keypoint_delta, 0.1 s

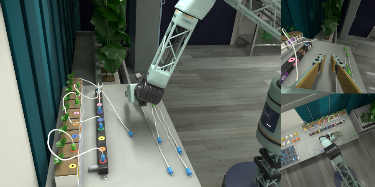R -18 680 1212, -22 50 84, 97 0 26, 24. Base. Camera 1583, 2 49 87, 100 -4 0

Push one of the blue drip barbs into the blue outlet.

R503492485501500500501500499 B500500500
